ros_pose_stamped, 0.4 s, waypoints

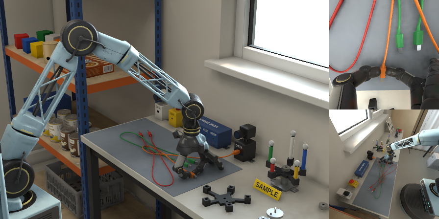R 642 -289 746, 4 0 -100, 99 -16 4, 8, tips 0 -20 157, 30 118 163, 0 12 160, -30 117 162. Camera -642 -1431 1688, 66 66 -37, 71 -71 0
pose: {position: {x: 0.6418, y: -0.2888, z: 0.7456}, orientation: {x: 0.763, y: 0.646, z: 0.013, w: 0.013}}
gripper: {position: 0.0082}
thumb: {thumb_x: 0.0000, thumb_y: -0.0196, thumb_z: 0.1574}
index: {index_x: 0.0303, index_y: 0.1181, index_z: 0.1627}
middle: {middle_x: 0.0000, middle_y: 0.0119, middle_z: 0.1601}
ring: {ring_x: -0.0303, ring_y: 0.1175, ring_z: 0.1624}

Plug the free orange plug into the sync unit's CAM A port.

pose: {position: {x: 0.6425, y: -0.2888, z: 0.7443}, orientation: {x: 0.763, y: 0.646, z: 0.014, w: 0.014}}
gripper: {position: 0.0000}
thumb: {thumb_x: 0.0000, thumb_y: -0.0149, thumb_z: 0.1559}
index: {index_x: 0.0303, index_y: 0.1064, index_z: 0.1705}
middle: {middle_x: 0.0000, middle_y: 0.0045, middle_z: 0.1566}
ring: {ring_x: -0.0303, ring_y: 0.1057, ring_z: 0.1702}
